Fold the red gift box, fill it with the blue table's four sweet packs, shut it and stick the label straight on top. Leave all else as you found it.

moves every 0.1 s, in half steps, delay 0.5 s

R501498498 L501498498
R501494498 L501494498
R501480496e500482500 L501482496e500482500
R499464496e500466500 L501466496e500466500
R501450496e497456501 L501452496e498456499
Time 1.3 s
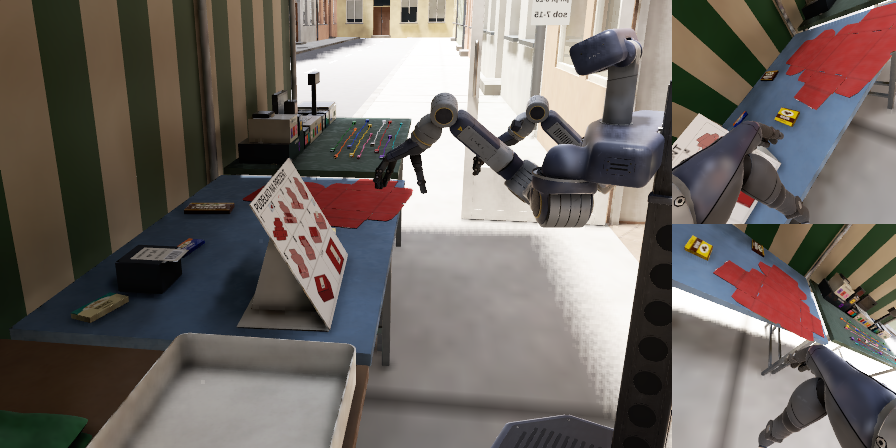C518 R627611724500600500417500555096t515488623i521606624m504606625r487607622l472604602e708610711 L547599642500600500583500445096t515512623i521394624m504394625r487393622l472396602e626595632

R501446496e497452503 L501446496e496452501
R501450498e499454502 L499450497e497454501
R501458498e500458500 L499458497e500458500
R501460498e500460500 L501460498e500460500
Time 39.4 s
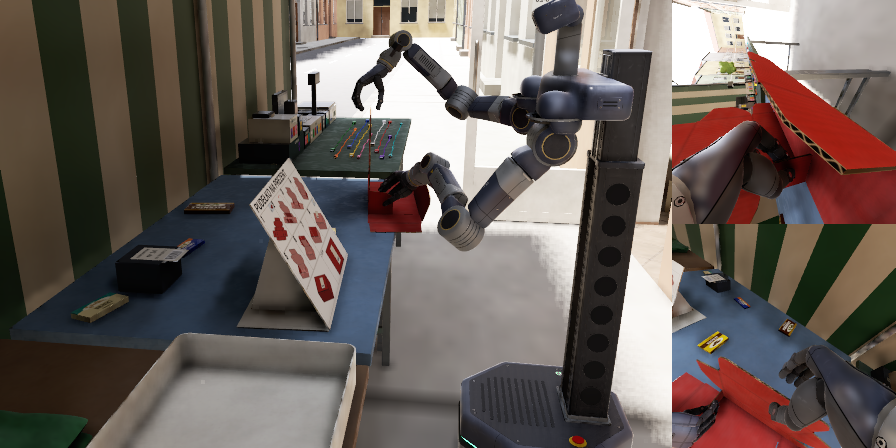C518 R530566759505596474400503493037t515521624i521573625m504573625r488574622l472576609e612566786 L543634726425565512485500401000t516464623i519452624m504453625r487453621l473451609e583621621

Lt508472487m501510493
hold
R501500498
Lm502508496r500501500
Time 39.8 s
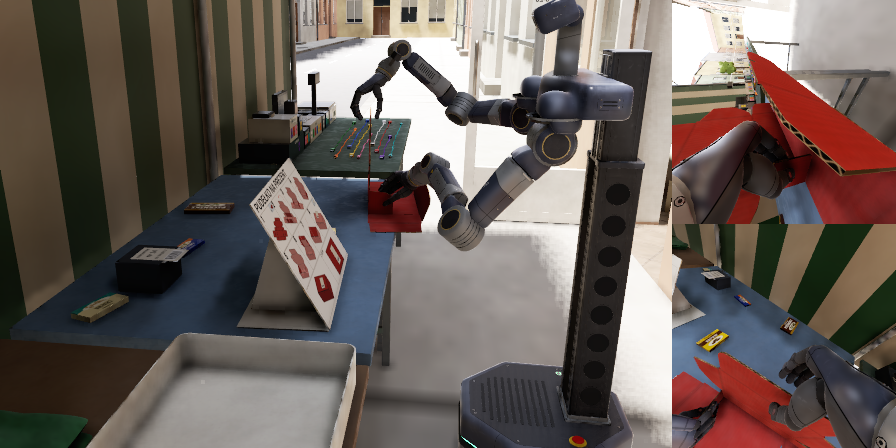C518 R530569758504596474400503493037t515521624i521573625m504573625r488574622l472576609e612569786 L543634726425565512485500401000t516464623i519452624m504452625r487453621l473451609e583621621

R501500498
hold
hold
R502512494t500505500i500496500m500496500r500494500l500494500
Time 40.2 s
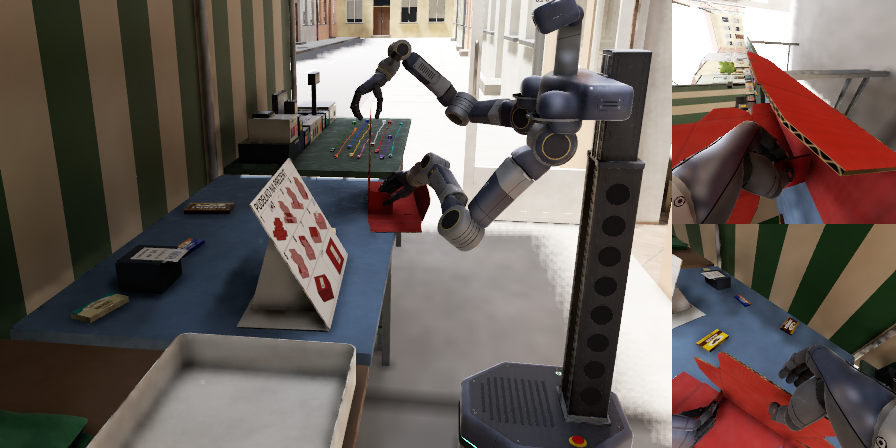C518 R530570758504597474400503493037t515521624i521573625m504573625r488574622l472576609e612569786 L544634726425565512485500401000t515464623i519451624m502452625r487453622l473451609e583621621

R501524492 Li500516491r501502499
R501530492i500496500m500496500r500494500l500495500
R501530492t500504500i500496500m500496500r500494500l500495500
R501530490i500496500m500496500r500494500l500495500e508520503
R503526491t500504500i501496500m500496500r500494499l500495500e506516502
R502516494t499504500i501496500m500496500r500494499l500495500e504510501
Rt499504500i500496500m500496500r500494500l500495500
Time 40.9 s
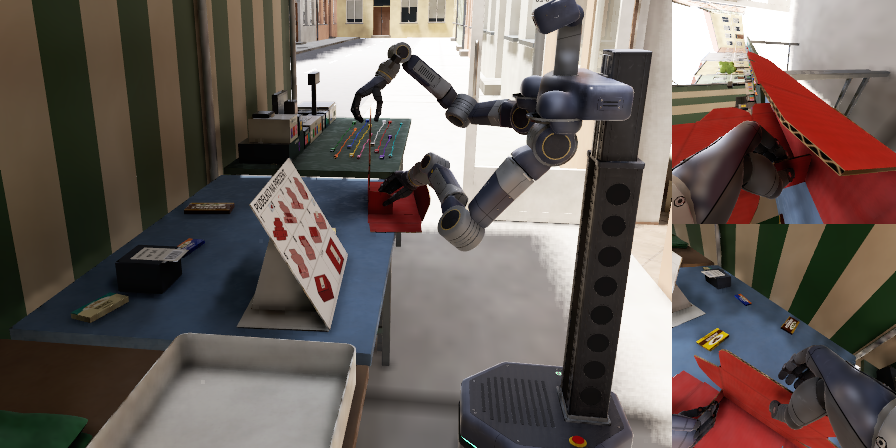C518 R530573757505596474400503493029t515525624i521570625m504569625r488568622l472571609e613572787 L543634726425565512485500401000t515464623i520452624m502453625r487453622l473451609e583621621

Rt500504500i500496500m500496500l501495500
Rt500504500i500496500m500496500r500495500l501495500 Lt507473488m503509495
Rt500504500i500496500m500496500r500495500l500495500
R503498497t500505500i500496500m500495500r500496500l500495500 Lm502510494
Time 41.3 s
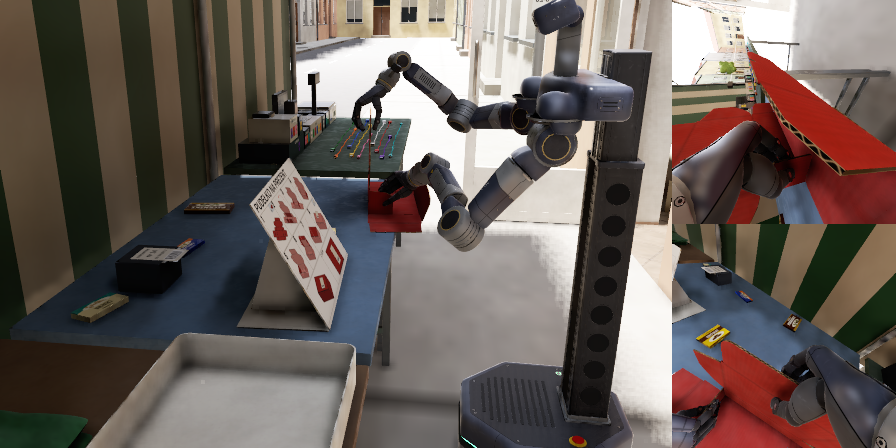C518 R530579755504596474400503493020t516529624i521565625m504564625r488561622l472565609e614576787 L543634726425565512485500401000t516464623i521452624m502453625r488453622l473451609e583622621

R515498495500500506500t500505500i500496500m500495500l500496500 L501512498m500512493
R525498494500500511500t500505500i500495500m500495500r500499500 L503514497
R522498497501500509500t500505500i500495500m500495500
Rt500501500i500497500m500499500r500498500l500499500
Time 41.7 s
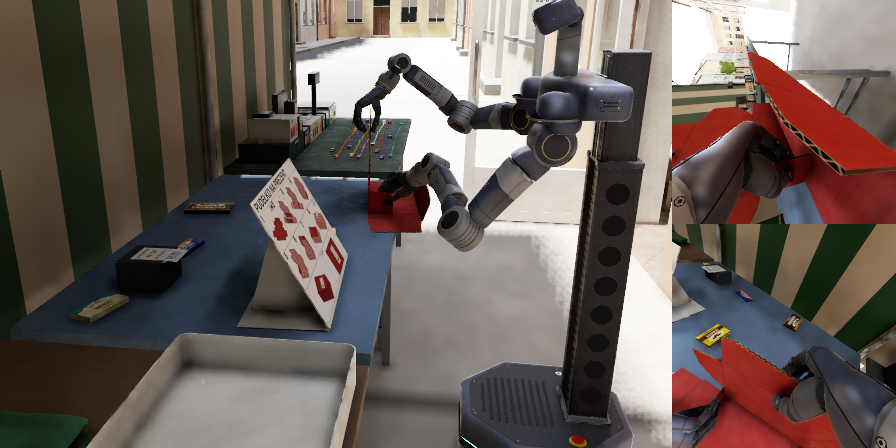C518 R530580755504596474400503493011t515534624i521560625m504559625r487554622l473558609e614576787 L543634726425565512485500401000t516464623i521452624m504452625r488453622l473451609e583622621

Rt501513495i499494497m500498498r500497500l500498500
Rt503526488i499488494m500495496
Rt504534482i499484492m501492495r501494497 L501500498500500500500
Rt504531484r501495497
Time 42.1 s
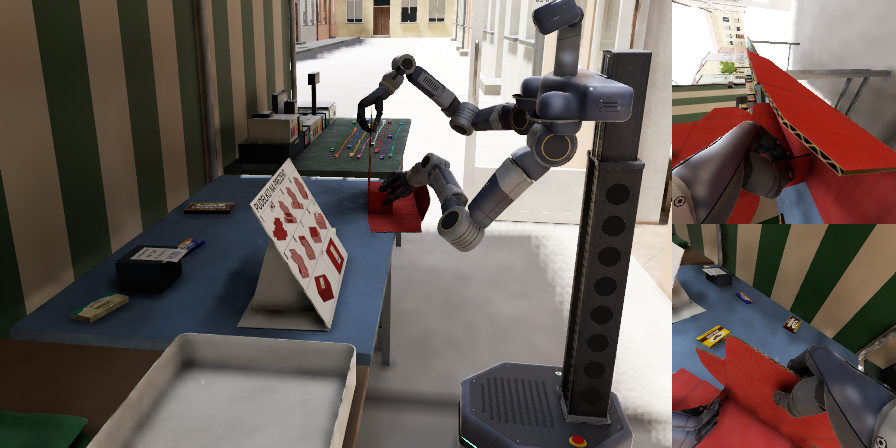C518 R533580755500597474400498493001t515538625i521555626m504554625r487552622l472553609e618579789 L543634726425565512485501401000t516464623i521452624m505453625r488453622l473451609e583622621

Ri496483492m501492496r501493497l500499500
Rt502531483r501495498
Rm500493497 L501498498
Rt502531484r502494497 L501498498500500500500m500512492r500501500
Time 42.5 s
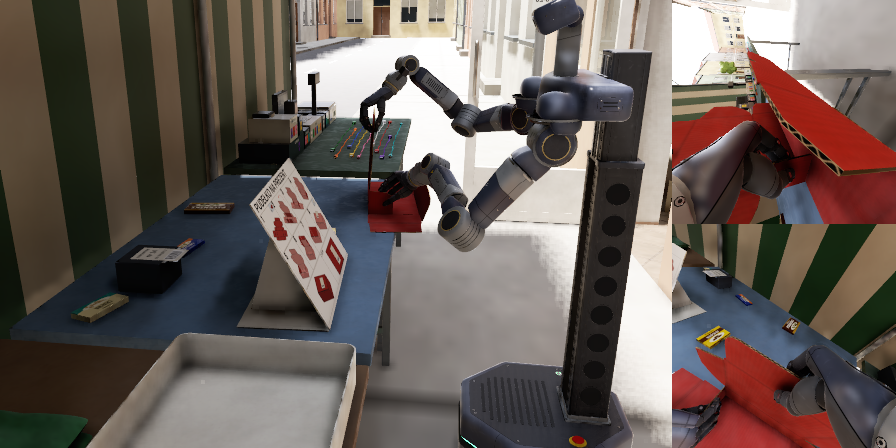C518 R534580755499597475400497493000t515541624i522554625m504553625r487551623l472552609e618579789 L543634726425565512485501401000t516464623i521452624m505453625r488453622l473451609e583622621

L501500498
hold
Lt506474489i499515492m501511493r500502499
R494504498500496500500 Lt503487496i499507497m501505497r500501500
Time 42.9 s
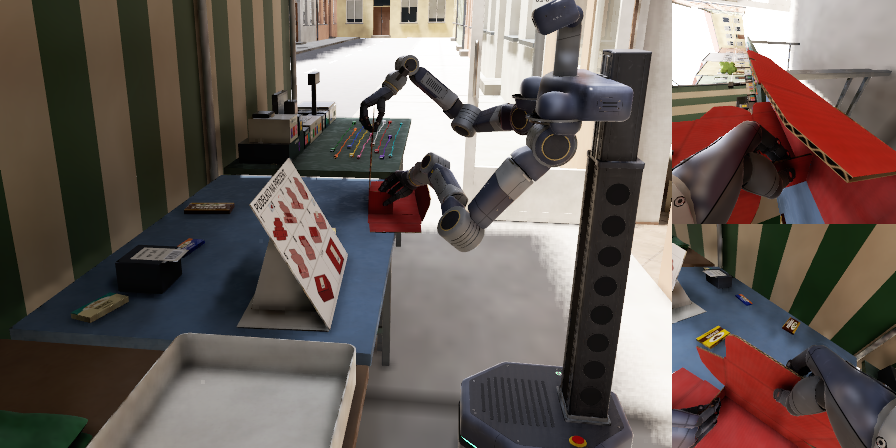C518 R534580755499597475400497493000t516541624i521554625m505552624r487550622l472551609e618579789 L543633726425565512485501401000t516464623i521452623m505453625r488453622l473451609e583622621

R484508498500490500500 Lt501500500i501500500m501500500r500499500
R484510497501490498500 Lt501501500i501498500m500499500r500498500l500498500
R491510495t502530484i499481491r500496498 Lt501502500i501497500m499497500r500496500l500496500
Lt501503500i500496500m499496500r500496500l500495500
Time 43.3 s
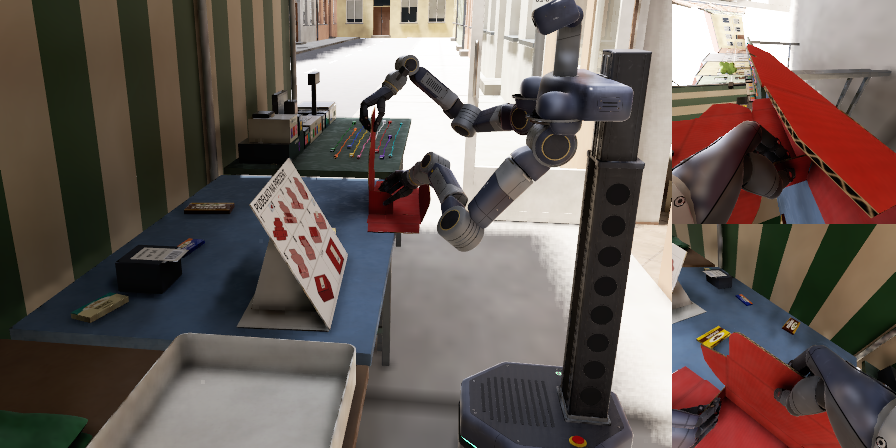C518 R534579755499597475400497493000t516542624i521555625m505552624r488549622l472550609e618579789 L544633726425565512485500401000t516464623i520452623m504453625r487453622l473451609e583622621

Lt500508500i500490501m500487500r501492499l499488500
L505498498503496499500t499517500i500481502m500481501r500474501l499479500
L512496496506490496500t499527499i500476501m500474500r500473500l499477501
L520486492510484495500t500533498i500473501m500475500r500474499l498474500
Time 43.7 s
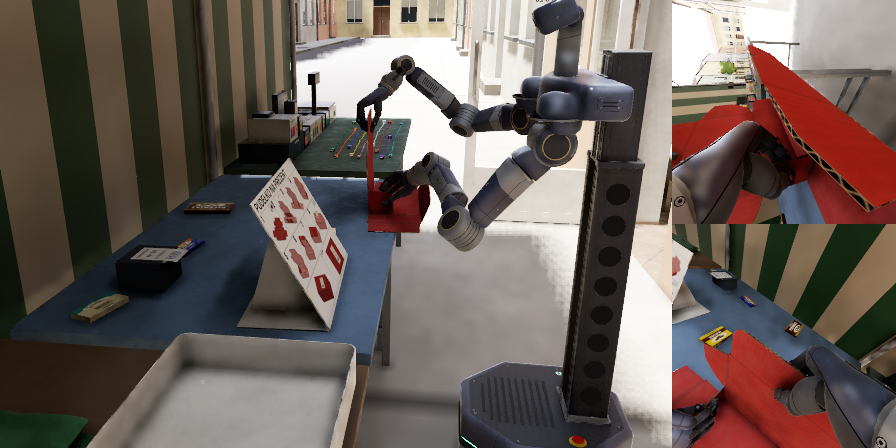C518 R531580755500597474401497488000t516542624i520555625m505552624r488548621l472550609e616579788 L543633726425565512485500401002t516467624i521450624m504451625r487450622l473449609e583622621

Rt501529485i503480491 L527470490517478495500t500528498i500473500m500475500r500475499l500475496
L529458489519474494500t500516499i500476500m500474500r500475500l500479493
L533454490521472495500t500505500i500485499m500481499r500482499l502487494
L532458488521470495500t500501500i500493499r500491499l501492496
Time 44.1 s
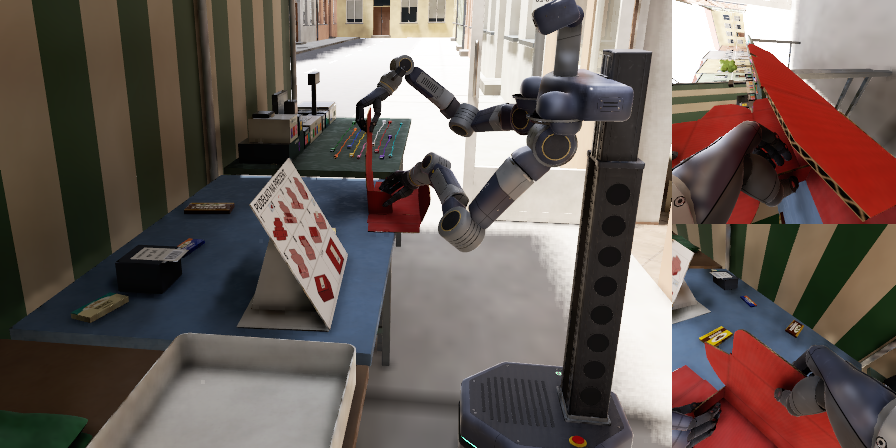C518 R531580755500597475401497487000t516542623i517554625m504552624r487548621l472550609e616579788 L545633726425566510488502401041t515485624i521430625m504430626r487427623l472428610e584623622

L531466483523472495500i500496499
L530476481525472496500
L528484480525472496500m500499500
L526490480525474496500
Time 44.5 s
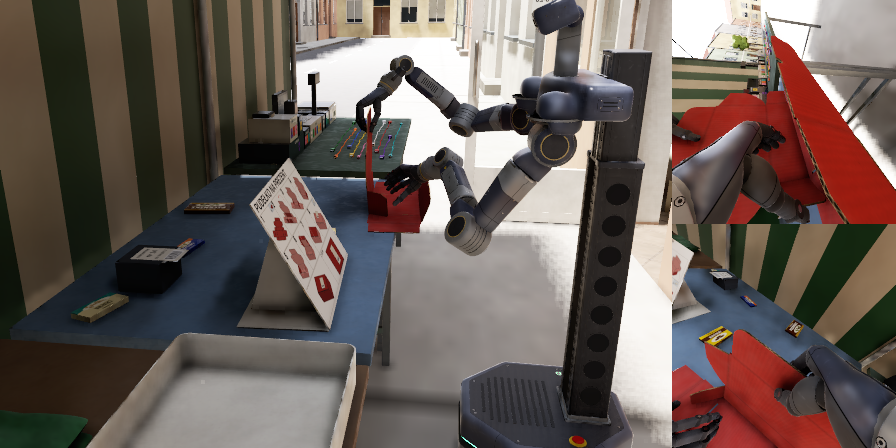C518 R531580755500597475401497488000t516542624i519555625m504552624r487548621l472550609e616579788 L551626724427568506507516402096t515513623i521398625m504397626r487396622l471399604e589627625

L527490478524474498500
L527490478524474498500
Rt499529485 L526492480526474499500
L525492477526474499500
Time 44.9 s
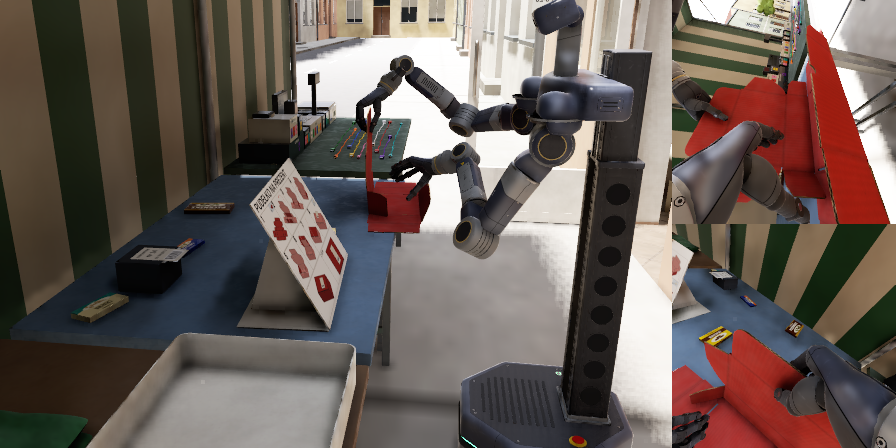C518 R531580755500597475401497488000t516542624i520555625m505552624r487548621l472550609e616579788 L558620720429570503529533410096t515513623i521395624m504394625r487393622l472397603e596631628

L527492478525474496500
L527492478525472496500
L527490478525472496500e505500515
L527490478524474498500e501500515
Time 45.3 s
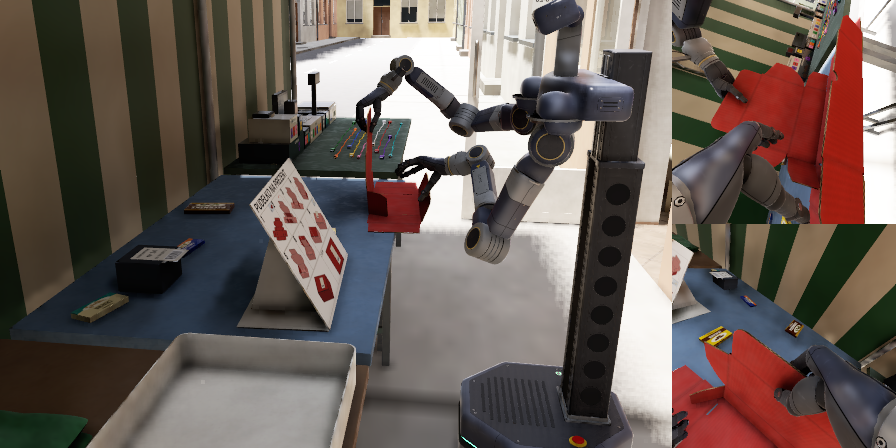C518 R531580755500597475401497488000t516542624i520555625m505552624r487548621l472550609e616579788 L563618716430571503546549426096t515513623i521395624m504394625r487393622l472397603e603635628

L524490479524474498500
L526492480525474496500
L527492478527474497500
L520498479524472498500e512498521
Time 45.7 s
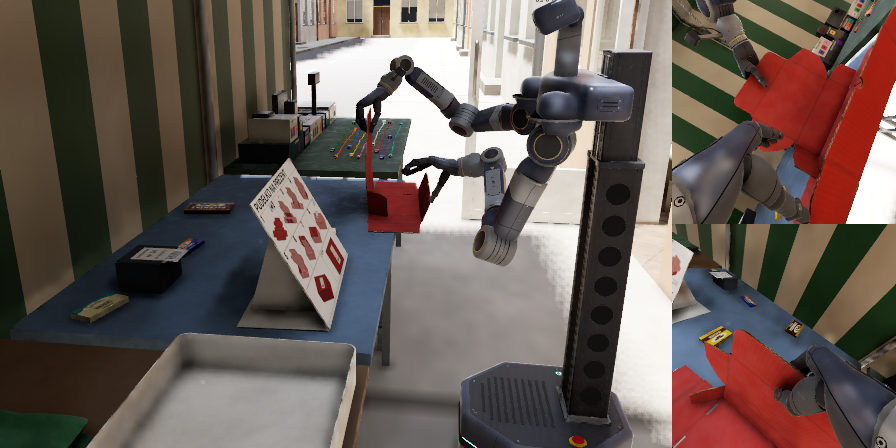C518 R531580755500597475401497488000t516542624i520555625m505552624r487548621l472550609e616579788 L569617711431573502561559447096t515513623i521395624m504394625r487393622l472397603e607636630

Rt498528485 L512506485520470498500e521502524
L498520493517468500500e527502526
L487534500513466500500e525500526
L477542505510464501500e521498531
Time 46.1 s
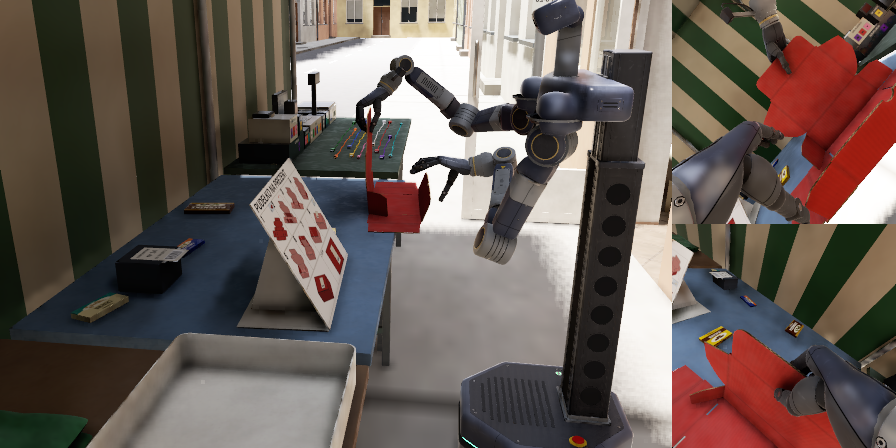C518 R531580755500597475401497488000t516542624i520555625m505552624r487548621l472550609e616579788 L575615707432574504570566473096t515513623i521395624m504394625r487393622l472397603e609636634

L474544508508464501500e518496534
L470542506506472500500e516496527
L469534504504484499500e510498514
L461516497503490499500
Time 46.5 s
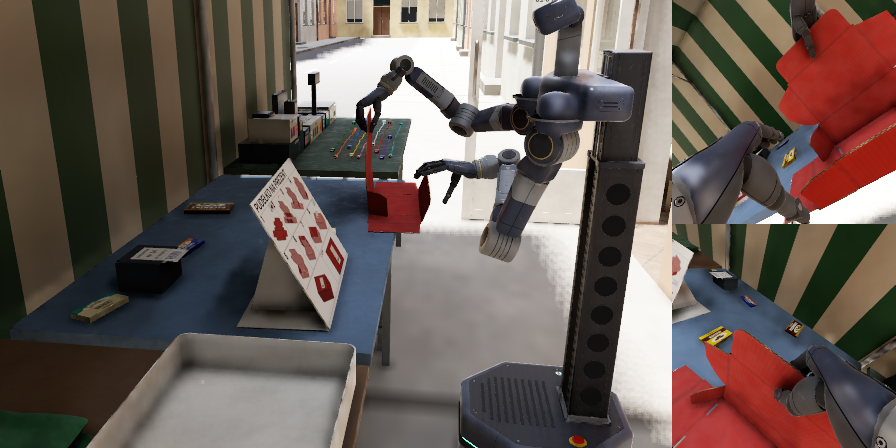C518 R531580755500597475401497488000t516542623i520555625m505552624r487548621l472550609e616579788 L575619705433574497574567500096t515513623i521395624m504394625r487393622l472397603e614637639

L448492490500492500500
Rt497528485 L438484491503492492500
L434488500509494480500t500499500
L442488515514496471500
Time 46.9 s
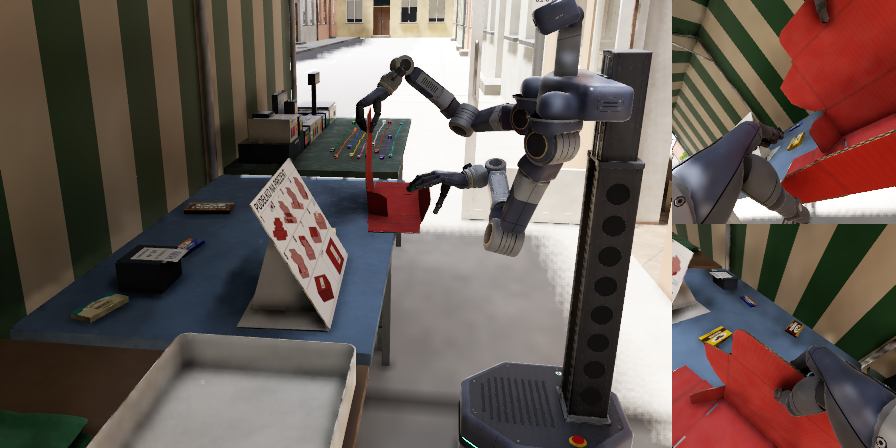C518 R531580755500597475401497488000t516542623i520555625m505552624r487548621l472550609e616579788 L568628706434574486572567519096t515513623i521395624m504394625r487393622l472397603e617636645

L453486530517496470500t500497501
L470488538518500468500t501497501
L487492544516508467500
L492502546515514469500t502499501
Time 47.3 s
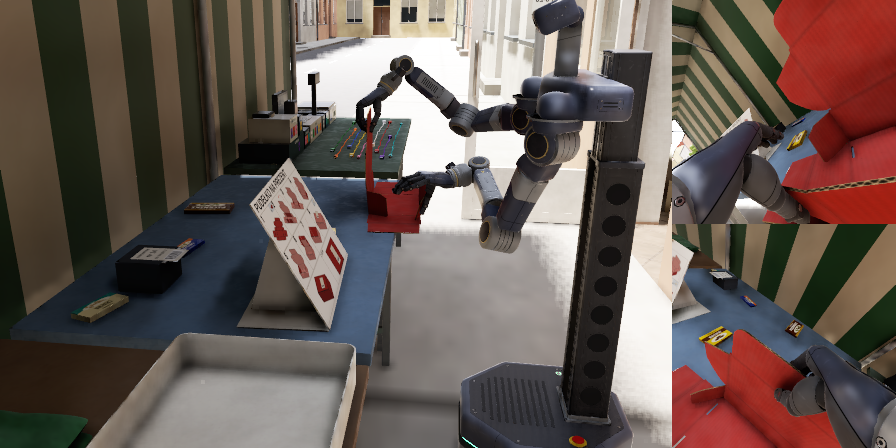C518 R531580755500597475401497488000t516542623i520555625m505552624r487548621l472550609e616579788 L556627705441579485575561525096t515515622i521395624m504394625r487393622l472397603e613634648

L494516547515516469500
L498520548514520471500t503500500
Rt496528486i500479490r501497499 L504514548514524473500
L507506547514524477500t503502499
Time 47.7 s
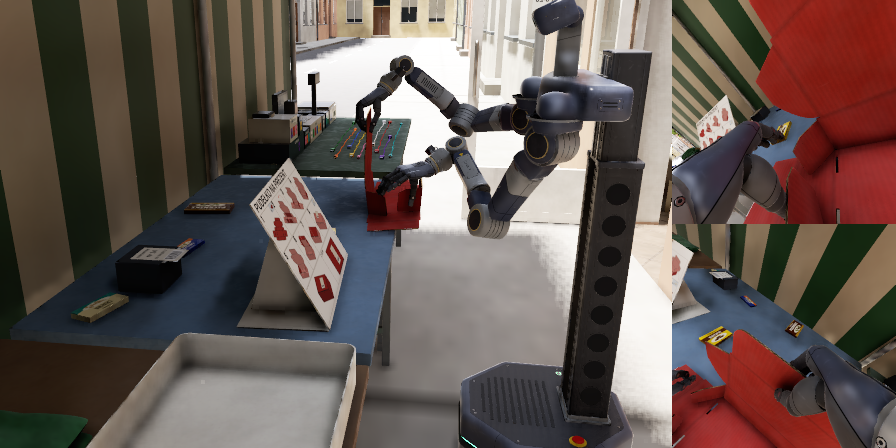C518 R530580755500597475401497488000t516542623i520555625m505552624r487548621l472550609e616579788 L549625714462592495588538530096t514511623i521395624m504394625r487393622l472397603e608627658

L507504547513526481500
L505502546512528485500
L502502541510528489500
L501500526508520494500t501501499i502499500
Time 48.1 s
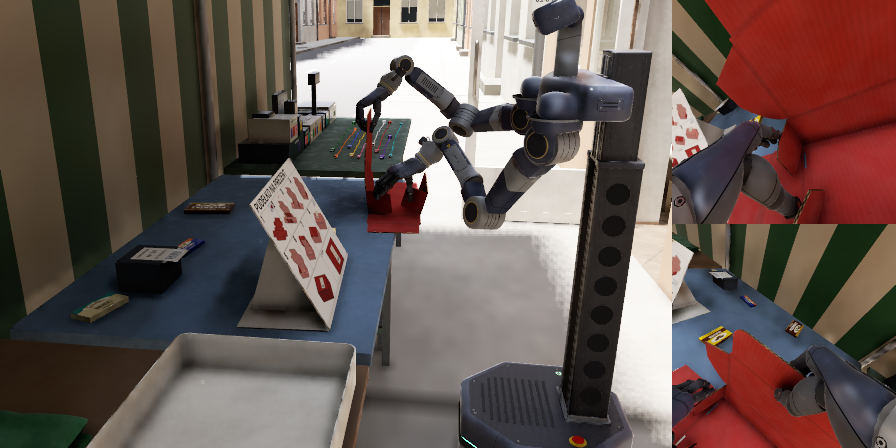C518 R531580755500597475401497488000t516542623i520555625m505552624r487548621l472550609e616579788 L549629725484598509597514519096t515510623i521394624m504394625r487393622l472397603e606623662

L501500509t501499500
Lt502497501
L501500498500500500500t502497501
Rm500494498 Lt500498500
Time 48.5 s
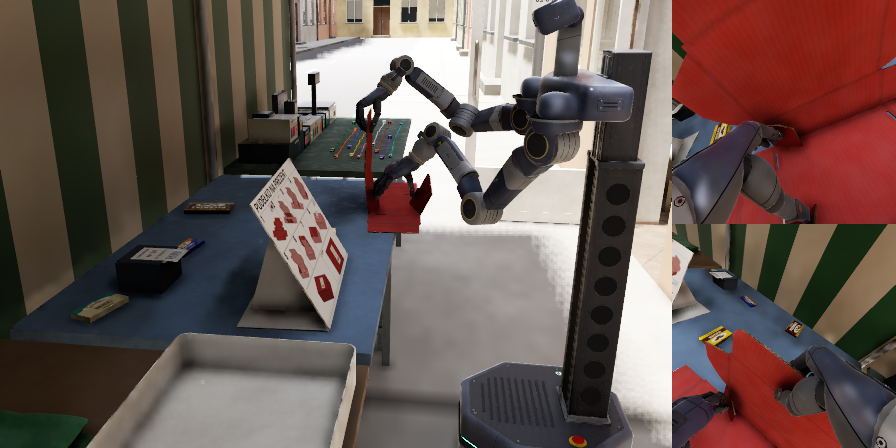C518 R531580755500597475401497488000t515542624i520555625m505552624r487548621l472550609e616579788 L551630737500598520600501497096t516511623i521395624m504394625r487393622l472397603e605621664

Lt499499500i500499499
R503510497 L501486492t498500500i500498499
R503512497 L502468482
L505448468502500501500t498501500
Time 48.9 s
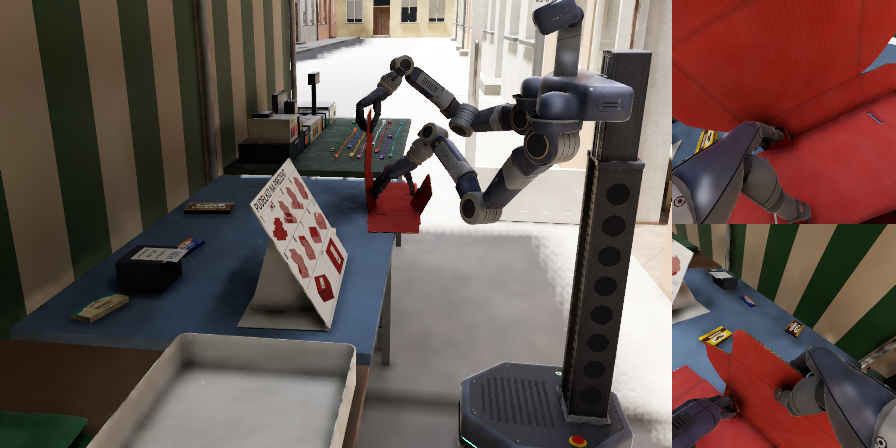C518 R531580755500597475401497488000t515542624i520555625m504552624r487548621l472550609e616579788 L551630738500598521600500496096t518508623i522395624m504394625r487393622l472397603e605621664

L510436455504502501500i499499500
Rt495528486 L519448435510502501500
L529476411518504502500t499502499i499501500
L536498398524504504500t500504500
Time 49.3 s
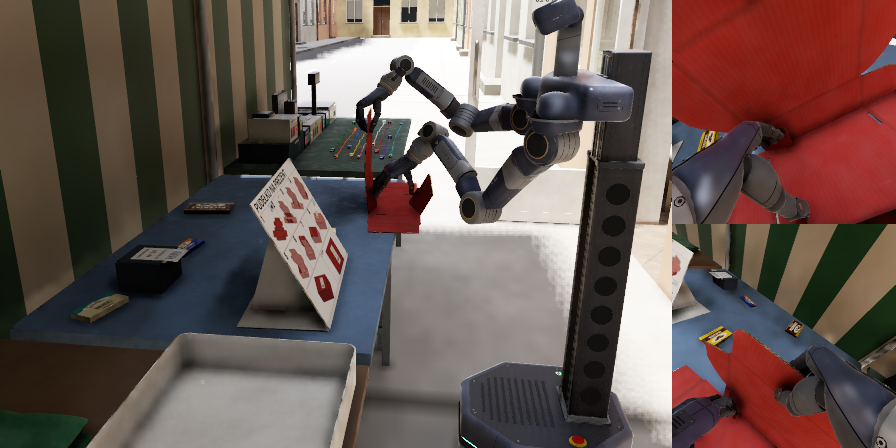C518 R531580755500597475401497488000t515542624i520555625m504552625r487548621l472550609e616579788 L551625735500598521600501496096t517507624i522394624m504394625r487393622l472397603e604620664

L538510397525504507500t500504500i500501500
L540522399523506506500
L539532401522506504500
L535544406522506504500
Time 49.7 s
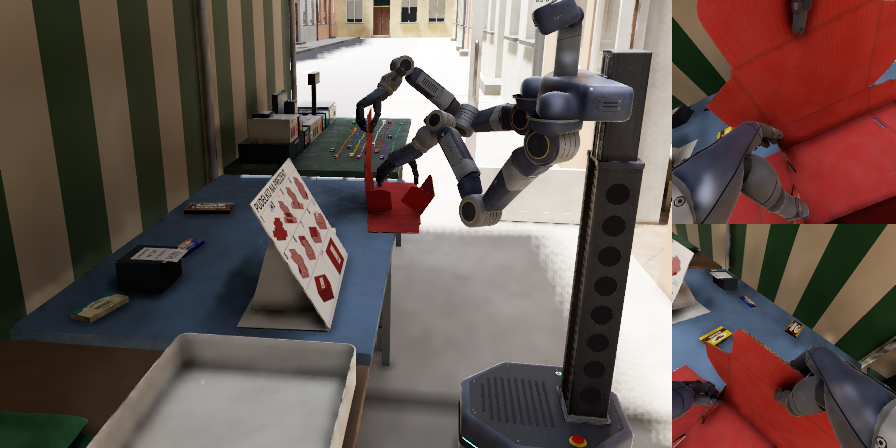C518 R531580755500597474401497488000t515542624i520555625m504552625r487548621l472550609e616579788 L555616723499596529600503494096t515508623i521393624m504394625r487393622l472397603e606625658

L536552411521506505500
L535558413520506505500
L534560415520506505500
L533562418520506505500
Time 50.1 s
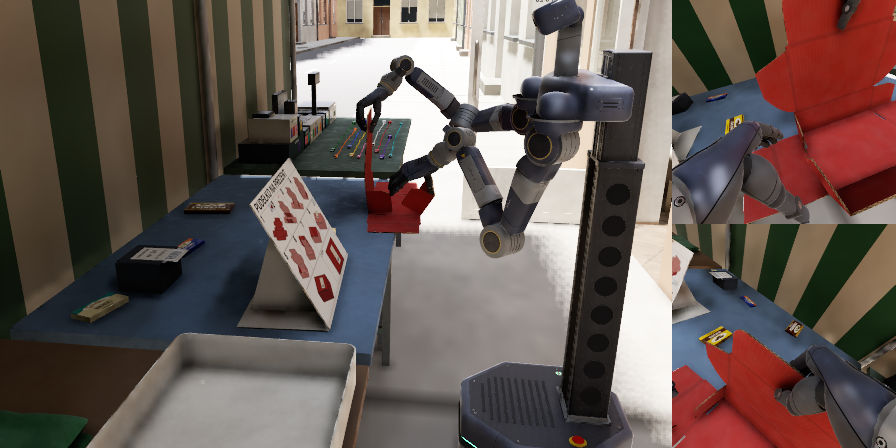C518 R531580755500597475401497488000t515542624i520555625m504552625r487548621l472550609e616579788 L563620701497589546599508491096t515512623i521394624m504394625r487393622l472397603e620639636

L532566422518506504500
L522576449514504503500
L509586486508500501500
L500574519
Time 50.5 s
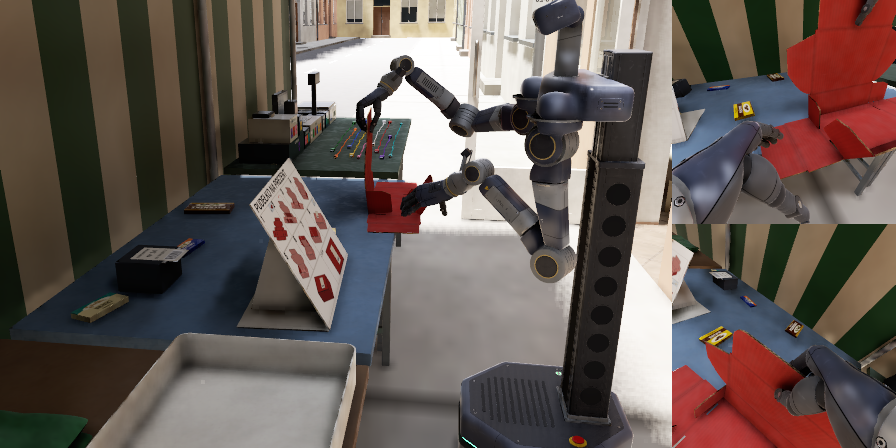C518 R531580755500597475401497488000t515542624i520555625m504552625r487548621l472550609e616579788 L570632683496580560598514488096t515512623i521394624m504394625r487393622l472397603e649640608

Rt494528486r501498499 L498548542502500501500
L497526544
L498516535
L499510521
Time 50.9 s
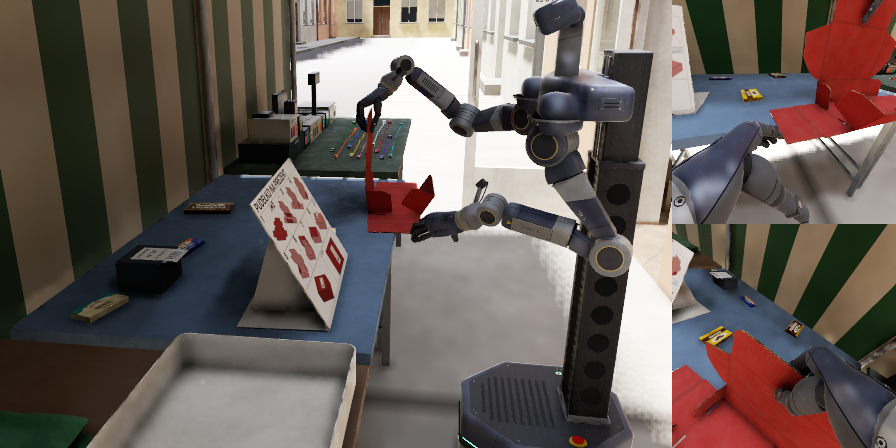C518 R531580755500597475401497488000t515542624i520555625m504552625r487548621l472550609e616579788 L575648672496573568598518487096t515512623i521394624m504394625r487393622l472397603e668629594

hold
hold
hold
hold
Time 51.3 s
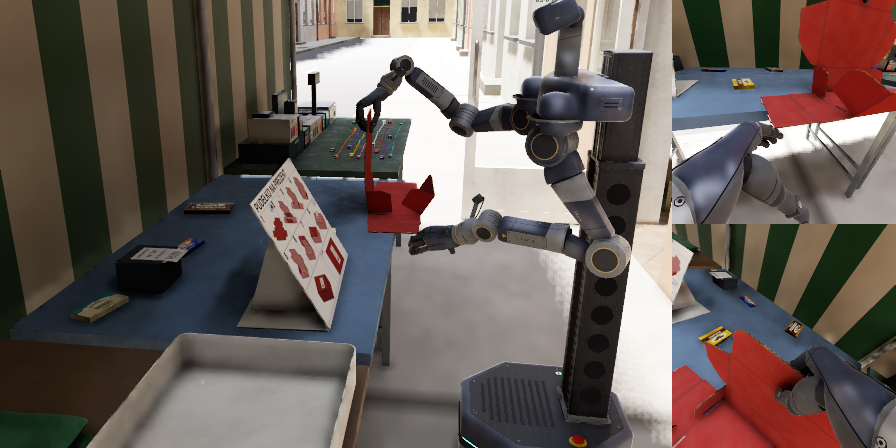C518 R531580755500597475401497488000t515542624i520555625m504552625r488548622l472550609e616579788 L574656682496573568598518487096t515512623i521394624m504394625r487393622l472397603e666631598

hold
L503498499
hold
L503500499
L503500499
hold
L499494497
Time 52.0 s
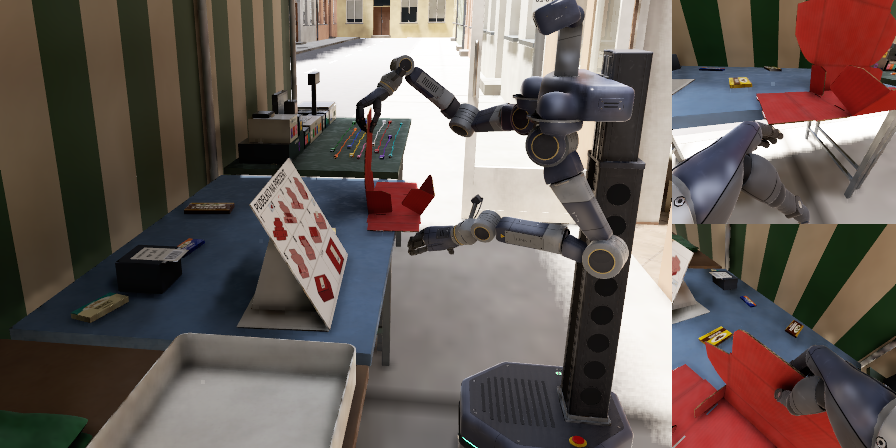C518 R531580755500597475401497488000t515542624i520555625m504552625r488548622l472550609e616579788 L574656682496573568598518487096t515512623i521394624m504394625r487393622l472397603e666632598

R503512497 L498478495498502499500
R505512498 L494458492497504501500
L491444490497504501500
R505512498500502500500 L490436492497504501500
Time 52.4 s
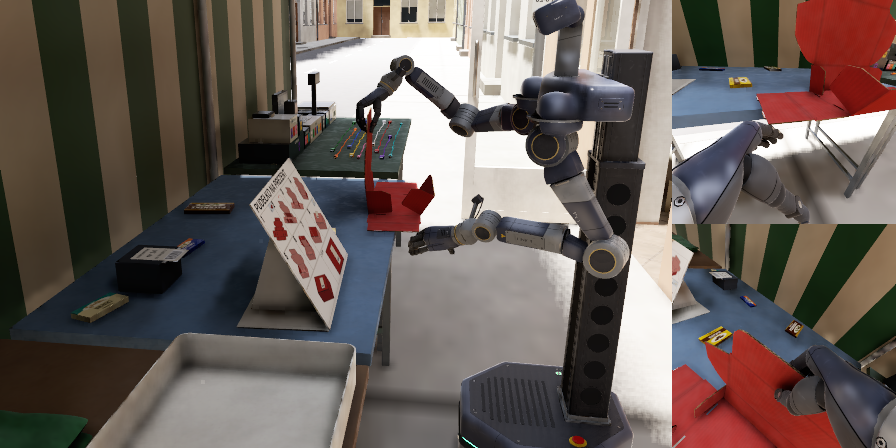C518 R531580755500597475401497488000t515542624i520555625m504552625r488548622l472550609e616579788 L575656682496573568598518487096t515512623i521394624m504394625r487393622l472397603e666632598

R505512498 L492432499496504501500
R505512498 L497432509495502502500i501500500
R505512498 L497432520492500506500
R505512498 L497434527491498507500i501500500
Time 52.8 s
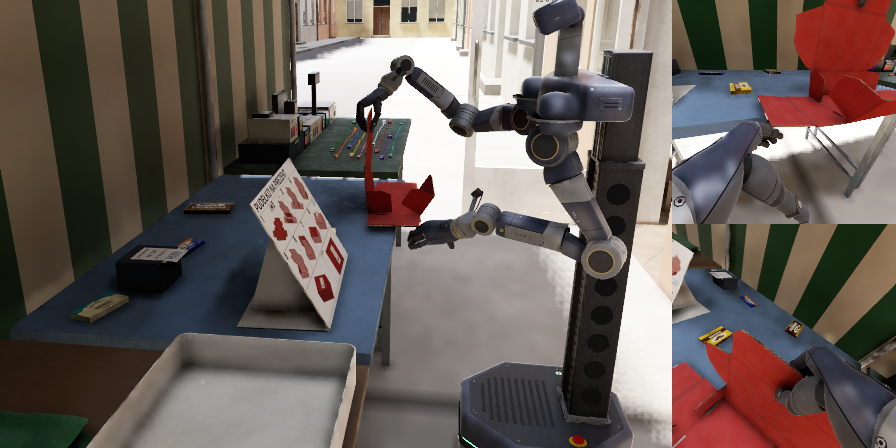C518 R531580755500597475401497488000t515542624i520555625m504552625r488548622l472550609e616579788 L573648680497574567597518485096t515512623i521394624m504394625r487393622l472397603e664633599

R505512498501502498500 L498440535488494509500i501501500
R505512498 L499446544486492510500i500502501
R505512498 L502450549486490514500i500503501
R505512498499500497500 L504456554485486518500i500504501
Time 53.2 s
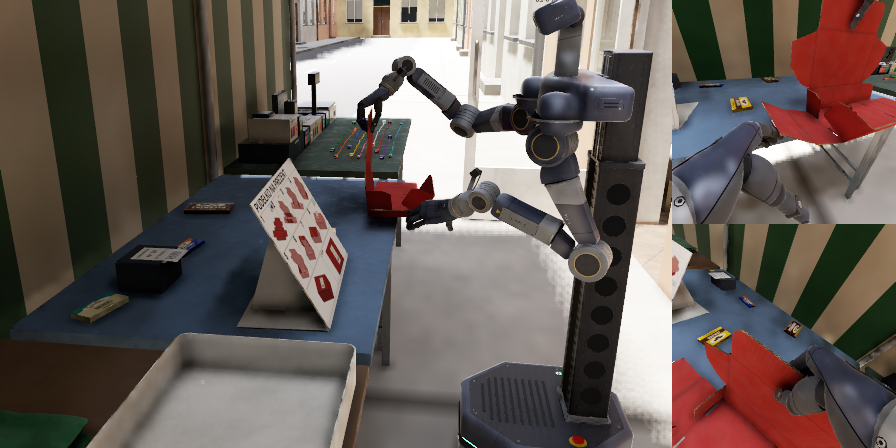C518 R531580755499597475401496489000t515542624i520555625m504552625r488549622l472550609e617580788 L572632683496577563596520482096t515512623i521395624m504394625r487393622l472397603e656637605

R507512498 L510466561486482523500i500502500
R507512498501502498500 L512476562487480525500i500501500
L512486557487478525500i501501500
R505512498 L507494551487476525500i501503501
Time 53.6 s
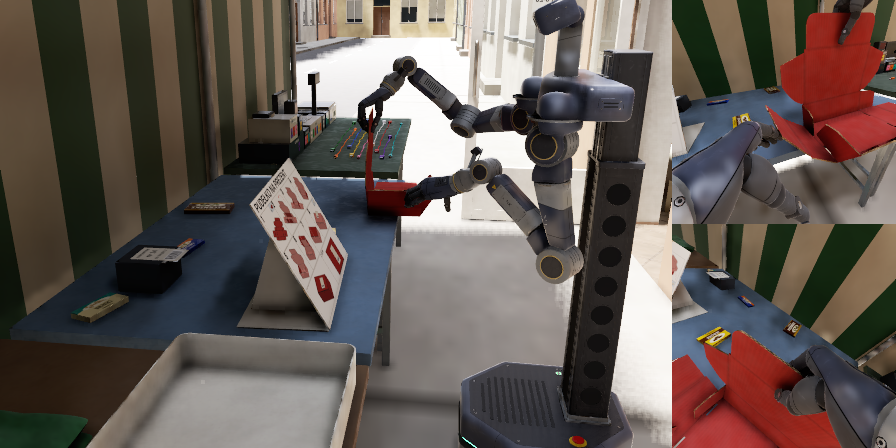C518 R532580755498597475401495490000t515542624i520555625m504552625r488549622l472550609e617580788 L571622691486582556596525486096t515512623i521398625m504394625r487393622l472397603e640642615

R505512498 L504500548489474524500
R505512498499502497500 L504504544490474522500i501504501
R505512498 L505506540488474521500i501504501e490486554
R505512498501502498500 L509508539487474519500
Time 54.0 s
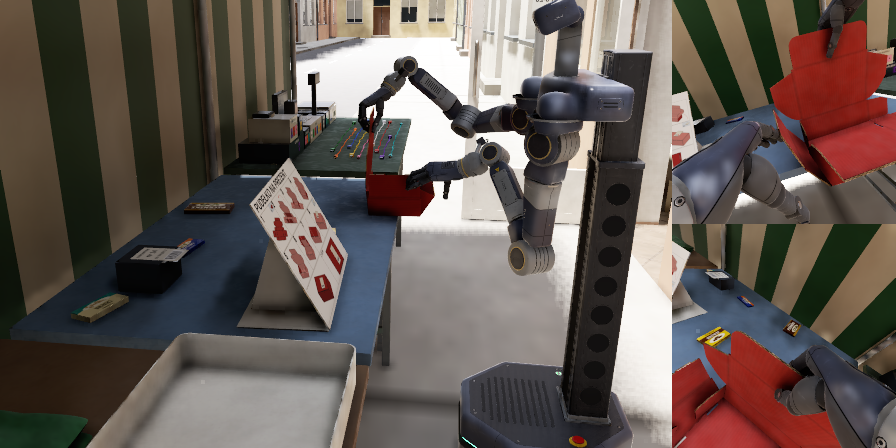C518 R532580755498597475401495491000t515542624i520555625m504552625r488549622l472550609e618580788 L573616704464583543591541497096t515512623i520400625m504394625r487393622l472397603e627642627

R505512498 L516508539488474517500i500504501
R505512498 L506506532488476515500
R505512498500502500500 L471504515493486508500
R505512498 L442502503
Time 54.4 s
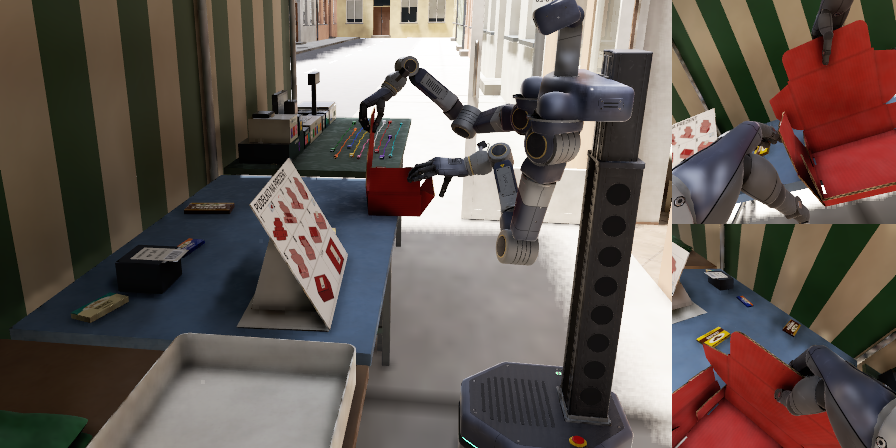C518 R533580755498597475400495492000t515542624i520554625m504552625r488549622l472550609e618581789 L573616713443577527582557511096t515512623i521402626m504394625r487393622l472397603e623639639

Ri499481490r500496498 L437500499
R503512497 L451500500498502499500
Ri498483492 L477500500i500499500
Rt494529485i496486494 L494498500
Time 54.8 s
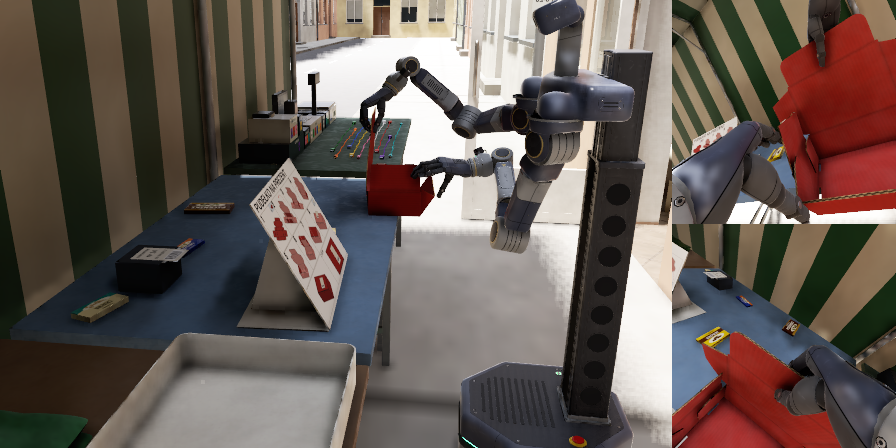C518 R534580755496597475400494493000t515541624i520554625m504552625r488549622l472550609e619581789 L572618719431572511572566519096t515512623i521406627m504394625r487393622l472397603e621635649

Li500499500
Rt495528485i498482492 Li500499500
L498500499t500498501
R503512497 L497500501498504499500
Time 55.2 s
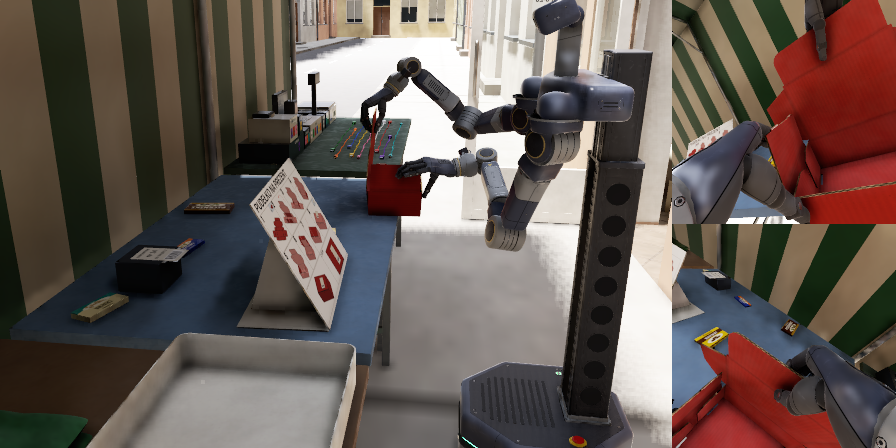C518 R534580755496597475400494493000t515541624i522554625m504552625r487549621l472550609e619581789 L562618720432573510573566518096t515513623i521405627m504394625r487393622l472397603e618635649

R505512498t495527486i499480491 L497498508496506499500t500497501i500498499
R507512498500502500500 L498496516495510496500
Ri499481491 L498494525493512495500t501497501
R505512498500500500500i497484493 L498494525491516497500t501497501i500498500
R505512498i498482492 L498498525487520493500t502497501
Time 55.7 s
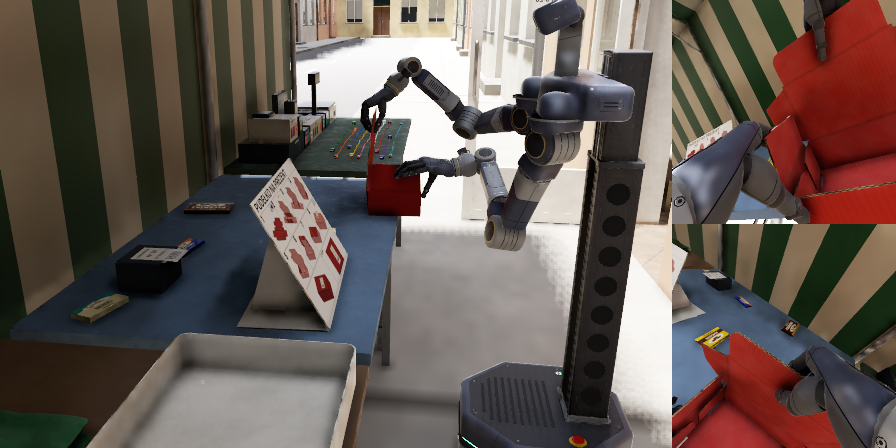C518 R534580755496597475400494493000t514542624i520555625m504552625r487549622l472550609e619581789 L561617720432573511573566517096t515514622i521404627m504394625r487393622l472397603e618635649

R507512498i499481491 L495504526488522487500i501500500
R506512496500498500500t495528486i495486494 L493508525489524483500
R506512496 L493512521488522481500i502500500
R505512498500500500500i498482492 L491514518486522480500t503497501i503502501
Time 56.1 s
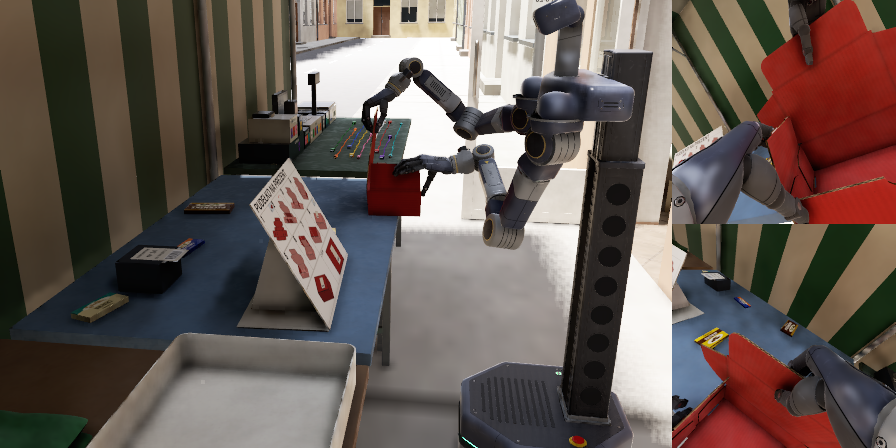C518 R535580754495597475400493494000t514541624i520554625m504552625r487549622l472550609e620582789 L561617724436575512576564507096t513513623i520402626m504394625r487393622l472397603e617634651

R504512499i499481490 L490518511485522476500
R504512499502500501500i500479489 L488518504485518471500i502501500
R506512500i502478488 L489520500487512472500t501497501i501499499
R506512500i500480490m500493496 L492520499490506475500i501498500
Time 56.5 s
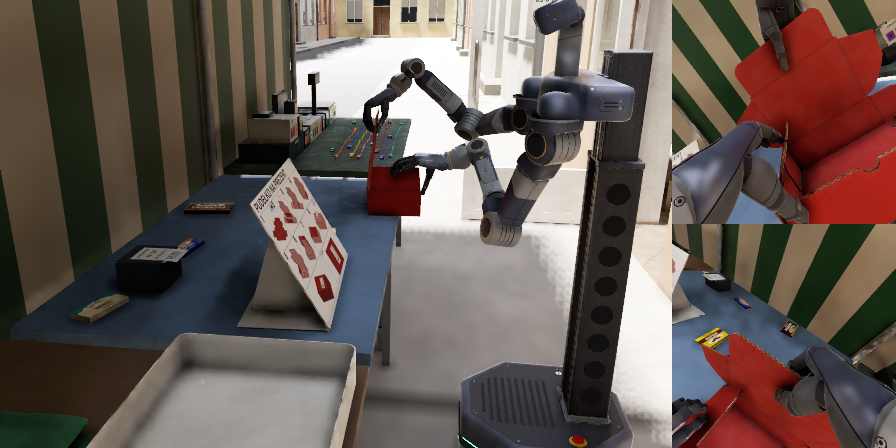C518 R536580754493597475401492493000t514541624i520555626m504552625r487549622l472550609e621583789 L560619730449585514584553485096t514512623i520402626m504394625r487393622l472397603e615632652

R505512498i498483492 L493520495495502479500t499497501i500498500
R505512498500500500500 L499516496494500481500
Rt496528486m501495498 L512506502492502476500t498498500
L523498508487508470500t498499500i499500500
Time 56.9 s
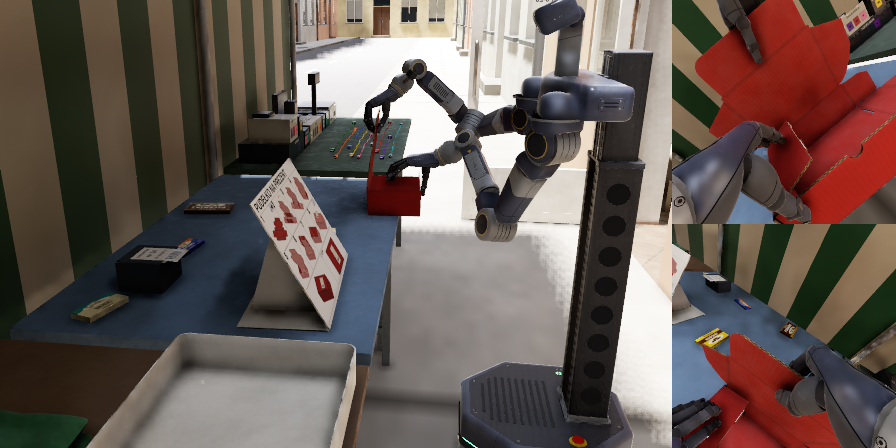C518 R537580754492597475401490493000t514541624i522554625m504552625r487549622l472550609e622584790 L559622732466593511589536471096t517512623i522404626m504394625r487393622l472397603e612630656

L520496505487516470500t499502500
L510494497488522474500t500503499m501504501
L498492489491528478500i500495499m501505502
Rt496528486m501494497 L493494485491530482500i500494498m501506502
